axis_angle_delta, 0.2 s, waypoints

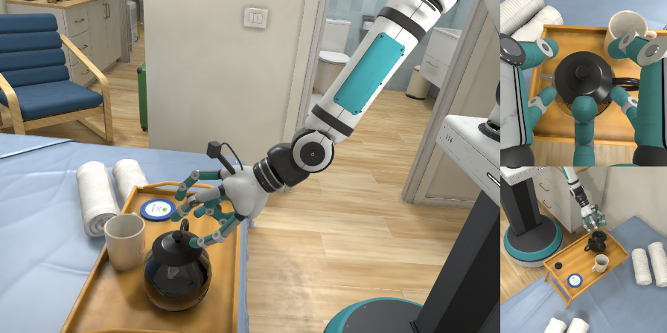R 717 168 401, 76 4 -65, -49 -61 -61, 62, tips 0 -53 147, 50 -16 147, 25 34 150, 13 -17 93, -42 -13 151. Camera 661 711 835, -5 -87 -50, -99 0 10

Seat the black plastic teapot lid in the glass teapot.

position: -5.6 -0.3 5.1; rotation: 0.60 0.53 0.60 0.7; gripper: 6.3; index: 0.0 0.0 0.0; middle: 0.1 0.0 -0.1; ring: 0.0 0.0 0.0; little: -0.3 -0.2 -0.1
